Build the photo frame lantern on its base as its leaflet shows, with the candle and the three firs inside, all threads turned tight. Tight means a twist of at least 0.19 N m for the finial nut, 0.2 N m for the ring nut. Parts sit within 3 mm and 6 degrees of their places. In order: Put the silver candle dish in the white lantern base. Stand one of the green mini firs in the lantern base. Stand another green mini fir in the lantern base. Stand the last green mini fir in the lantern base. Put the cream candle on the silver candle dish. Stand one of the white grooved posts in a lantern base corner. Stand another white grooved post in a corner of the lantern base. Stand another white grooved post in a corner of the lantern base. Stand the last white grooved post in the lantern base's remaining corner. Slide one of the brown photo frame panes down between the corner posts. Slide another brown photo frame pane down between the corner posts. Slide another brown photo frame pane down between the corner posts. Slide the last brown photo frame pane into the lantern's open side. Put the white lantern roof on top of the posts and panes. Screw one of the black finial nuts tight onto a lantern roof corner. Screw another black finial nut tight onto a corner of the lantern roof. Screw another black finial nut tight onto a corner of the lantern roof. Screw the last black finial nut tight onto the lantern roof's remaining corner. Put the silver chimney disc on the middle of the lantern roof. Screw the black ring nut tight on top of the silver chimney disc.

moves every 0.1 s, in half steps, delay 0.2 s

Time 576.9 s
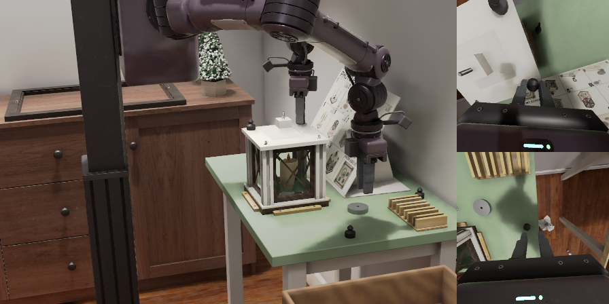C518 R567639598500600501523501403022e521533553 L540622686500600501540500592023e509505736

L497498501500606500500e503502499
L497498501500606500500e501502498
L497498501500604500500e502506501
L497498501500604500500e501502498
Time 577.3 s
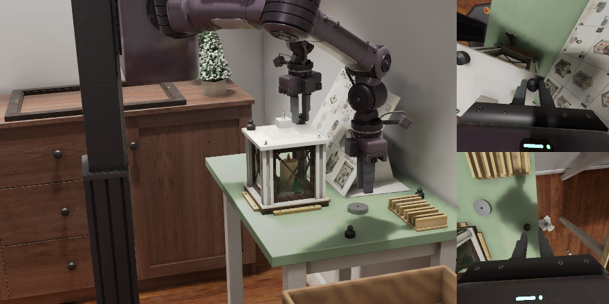C518 R567639599500600501523501403022e521533553 L540622686500600501594500533023e509505736

L497498501500606500500e501500498
L497498501499606502500
L497498501499606502500
L497498501500606500500
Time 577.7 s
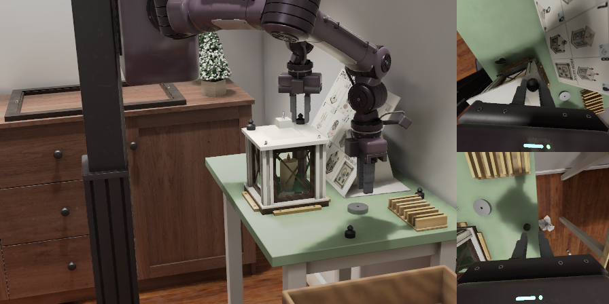C518 R567639599500600501523501403022e521533553 L540622686500600500589500455023e508504735

L497498501500600500500
L497498501500562500500
hold
hold
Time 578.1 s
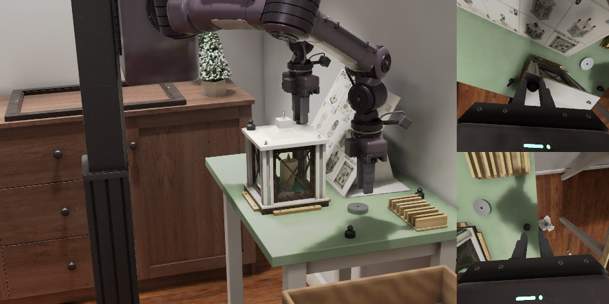C518 R567639598500600501523501403022e521533553 L540622686500600500542500409023e507499731

hold
L497498501500500500510
L497498501500500500508
hold
hold
